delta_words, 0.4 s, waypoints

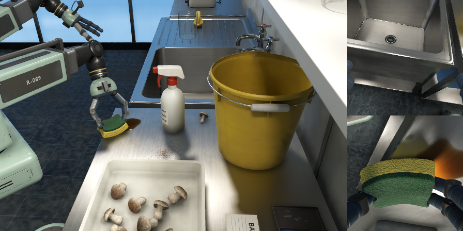R -223 598 903, 25 86 -43, 86 0 51, 66, tips 0 -46 146, 12 38 147, -12 36 147. L -340 432 1298, 75 66 -3, 3 -7 -100, 126, tips 0 75 145, 12 -74 147, -12 -74 147. Camera 1535, -1 54 84, 100 3 0

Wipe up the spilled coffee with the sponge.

R right 3 down 13 away 33 tipaway 0 close 15t500505500i500496500m500497500 L near 1
